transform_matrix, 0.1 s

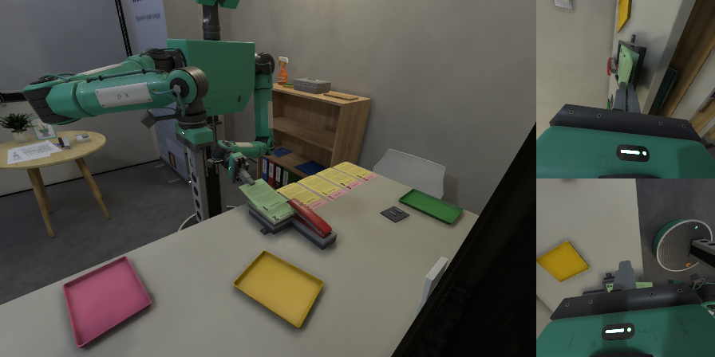R 583 -351 1070, -1 0 -100, -100 -1 1, 0. L 508 -128 921, 97 0 -26, -26 1 -97, 2. Base. Camera 1116 -569 1361, -66 57 -49, 64 77 4
right matrix: 0.007 -1.000 -0.007 0.583 -1.000 -0.007 -0.001 -0.351 0.001 0.007 -1.000 1.070; gripper: 0.000
left matrix: -0.006 -0.258 0.966 0.508 -1.000 0.009 -0.003 -0.128 -0.008 -0.966 -0.258 0.921; gripper: 0.002
base: 0.000 0.000 0.000

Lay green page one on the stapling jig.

left matrix: -0.005 -0.378 0.926 0.539 -1.000 0.003 -0.004 -0.127 -0.001 -0.926 -0.378 0.917; gripper: 0.000
